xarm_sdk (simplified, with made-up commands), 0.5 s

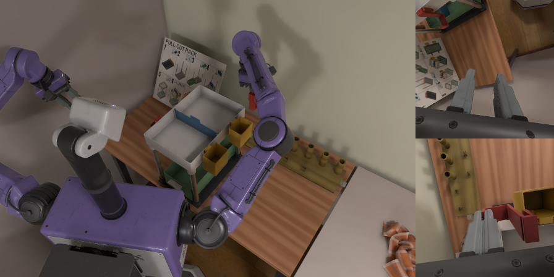R 568 -330 364, -13 -23 -97, -89 45 1, 3. L 402 265 435, 21 -30 -93, -44 82 -37, 30. Base. Camera -292 -342 1186, 62 15 -77, 17 -98 -5
right.set_servo_cartesian([567.5, -330.4, 364.2, 179.4, -15.0, -116.9])
right.set_gripper_position(25)
left.set_servo_cartesian([401.9, 264.5, 435.4, -158.4, 2.4, -151.1])
left.set_gripper_position(273)
base.move(0.0, 0.0, 0.0)

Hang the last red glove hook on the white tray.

right.set_servo_cartesian([590.1, -221.9, 376.5, 179.4, -14.6, -92.3])
right.set_gripper_position(0)
left.set_servo_cartesian([402.1, 264.7, 435.4, -158.4, 2.4, -151.1])
